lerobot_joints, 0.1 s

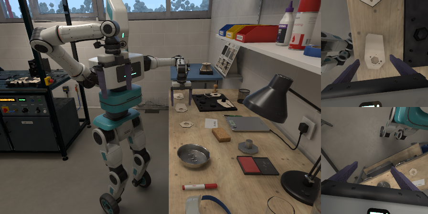R joints -14 137 37 99 -43 95 -147, 378 -294 307, 0 0 -100, 0 100 0, 128. L joints 76 73 -77 130 86 -93 8, 340 298 30, 0 1 -100, 74 68 1, 116. Torso joints 388. Base. Camera 1037 -814 592, -57 71 -41, 79 62 -2
{"right_j1.pos": -14.0, "right_j2.pos": 136.7, "right_j3.pos": 37.1, "right_j4.pos": 99.4, "right_j5.pos": -42.9, "right_j6.pos": 95.3, "right_j7.pos": -146.9, "right_grip.pos": 100, "left_j1.pos": 76.0, "left_j2.pos": 73.3, "left_j3.pos": -77.2, "left_j4.pos": 129.8, "left_j5.pos": 86.3, "left_j6.pos": -92.6, "left_j7.pos": 8.5, "left_grip.pos": 91, "t1.pos": 388.4, "forward.pos": 0.0, "left.pos": 0.0, "turn_left.pos": 0.0}

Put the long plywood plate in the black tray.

{"right_j1.pos": -14.0, "right_j2.pos": 136.7, "right_j3.pos": 37.1, "right_j4.pos": 99.4, "right_j5.pos": -42.9, "right_j6.pos": 95.3, "right_j7.pos": -146.9, "right_grip.pos": 100, "left_j1.pos": 73.4, "left_j2.pos": 73.3, "left_j3.pos": -78.6, "left_j4.pos": 129.5, "left_j5.pos": 83.2, "left_j6.pos": -90.0, "left_j7.pos": 8.2, "left_grip.pos": 91, "t1.pos": 388.4, "forward.pos": 0.0, "left.pos": 0.0, "turn_left.pos": 0.0}
